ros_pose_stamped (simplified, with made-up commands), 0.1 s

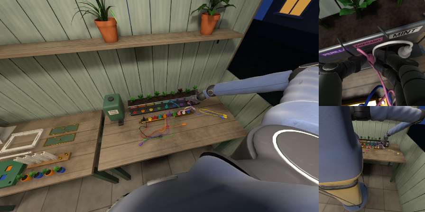R 728 -655 913, 57 -11 -82, -44 -88 -19, 14, tips 0 -22 176, 15 14 178, -15 15 179. Base. Camera 127 -42 1737, 61 -26 -75, -40 -92 0
pose: {position: {x: 0.7275, y: -0.6552, z: 0.9135}, orientation: {x: -0.922, y: 0.244, z: -0.301, w: 0.022}}
gripper: {position: 0.0137}
thumb: {thumb_x: 0.0000, thumb_y: -0.0220, thumb_z: 0.1765}
index: {index_x: 0.0152, index_y: 0.0138, index_z: 0.1785}
middle: {middle_x: -0.0152, middle_y: 0.0146, middle_z: 0.1794}
base: {forward: 0.0000, left: 0.0000, turn_left: 0.000}

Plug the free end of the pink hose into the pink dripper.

pose: {position: {x: 0.7287, y: -0.6530, z: 0.9087}, orientation: {x: -0.922, y: 0.244, z: -0.301, w: 0.024}}
gripper: {position: 0.0000}
thumb: {thumb_x: 0.0000, thumb_y: 0.0010, thumb_z: 0.1665}
index: {index_x: 0.0152, index_y: -0.0062, index_z: 0.1705}
middle: {middle_x: -0.0152, middle_y: -0.0054, middle_z: 0.1704}
